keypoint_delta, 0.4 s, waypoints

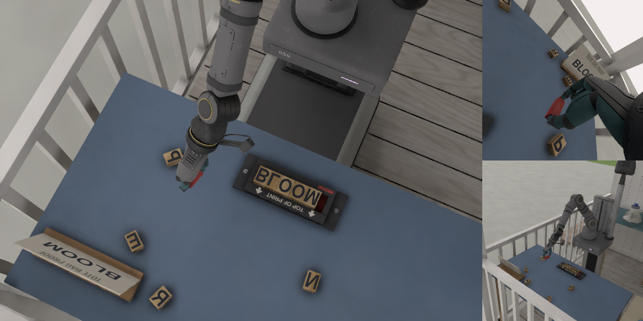R -108 1205 358, -1 100 5, -64 3 -77, 23, tips 13 14 104, 13 62 106, 6 38 53. Base. Camera 1301, -1 95 31, 100 1 0

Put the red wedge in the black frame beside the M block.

R668501463487499500513500519t501512498i501488498m500500500 B500500500
